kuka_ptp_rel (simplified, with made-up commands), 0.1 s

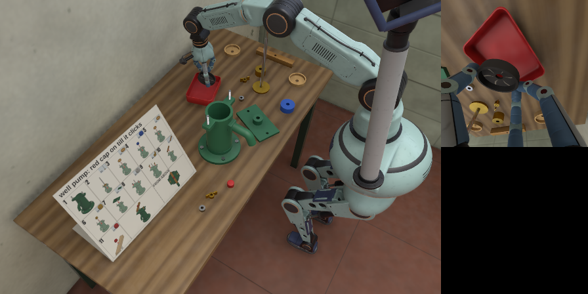R joints -3 53 55 -6 66 56, 617 9 807, -8 -8 -99, 63 -78 2, 45, tips 0 -72 145, 5 8 146, -6 8 146. Torso joints 210. Base. Camera -79 982 1897, 32 -50 -80, -84 -54 0

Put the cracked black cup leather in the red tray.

PTP_REL {A1 0.01, A2 0.63, A3 -0.84, A4 0.01, A5 0.22, A6 -0.04}
GRIP(30.1)
SET_thumb({thumb_x -1.0, thumb_y 0.0, thumb_z 0.0})
SET_middle({middle_x 1.1, middle_y 1.1, middle_z 0.0})
